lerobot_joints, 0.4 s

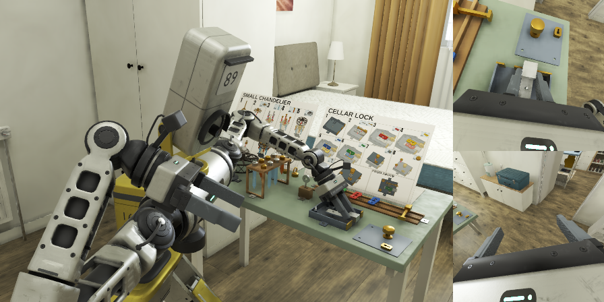R joints 48 87 39 139 -70 100 34, 252 -294 371, 90 13 -42, 24 -95 22, 110. L joints 63 101 -77 119 -88 32 -7, 419 390 34, 63 -27 -73, -39 -92 0, 28. Torso joints 234. Base. Camera 409 -784 652, -31 89 -34, 95 33 0
{"right_j1.pos": 47.8, "right_j2.pos": 87.3, "right_j3.pos": 39.3, "right_j4.pos": 139.0, "right_j5.pos": -69.8, "right_j6.pos": 100.2, "right_j7.pos": 33.5, "right_grip.pos": 100, "left_j1.pos": 62.7, "left_j2.pos": 101.2, "left_j3.pos": -77.2, "left_j4.pos": 119.5, "left_j5.pos": -87.6, "left_j6.pos": 32.0, "left_j7.pos": -6.9, "left_grip.pos": 25, "t1.pos": 234.3, "forward.pos": 0.0, "left.pos": 0.0, "turn_left.pos": 0.0}

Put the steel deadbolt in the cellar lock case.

{"right_j1.pos": 47.7, "right_j2.pos": 87.3, "right_j3.pos": 39.3, "right_j4.pos": 139.0, "right_j5.pos": -69.8, "right_j6.pos": 100.3, "right_j7.pos": 33.5, "right_grip.pos": 100, "left_j1.pos": 61.7, "left_j2.pos": 100.6, "left_j3.pos": -78.3, "left_j4.pos": 119.0, "left_j5.pos": -88.8, "left_j6.pos": 29.8, "left_j7.pos": -6.7, "left_grip.pos": 15, "t1.pos": 234.4, "forward.pos": 0.0, "left.pos": 0.0, "turn_left.pos": 0.0}
